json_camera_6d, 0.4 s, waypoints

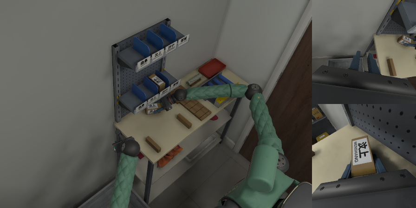R -12 33 2104, -86 46 24, -23 -76 61, 48. L -202 207 1651, -39 -4 92, 88 -32 36, 22. Base. Camera 1656, 8 -64 -76
{"right": {"position": [-0.012, 0.033, 2.104], "rotation": [-0.462, -0.469, -0.753, -0.232, -0.755, 0.613], "gripper": 0.048}, "left": {"position": [-0.202, 0.207, 1.651], "rotation": [-0.281, -0.946, -0.161, 0.877, -0.321, 0.356], "gripper": 0.022}, "base": [0.000, 0.000, 0.000]}

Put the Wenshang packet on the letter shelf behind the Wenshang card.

{"right": {"position": [0.051, 0.096, 1.988], "rotation": [-0.462, -0.469, -0.752, -0.232, -0.755, 0.613], "gripper": 0.047}, "left": {"position": [-0.201, 0.208, 1.651], "rotation": [-0.281, -0.946, -0.161, 0.877, -0.321, 0.356], "gripper": 0.022}, "base": [0.000, 0.000, 0.000]}
